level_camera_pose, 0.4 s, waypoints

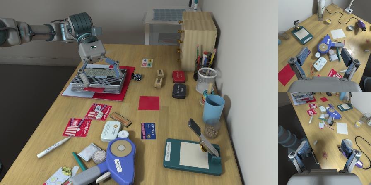R -418 374 164, 50 57 65, 82 -9 -56, 96. L -115 381 576, 39 58 -72, -85 -7 -52, 96. Camera 633, -1 59 80, 100 2 0
R396593291550557565582491444096 L471595394539558428415493448096

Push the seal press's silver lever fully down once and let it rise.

L475595393540560431417492445056
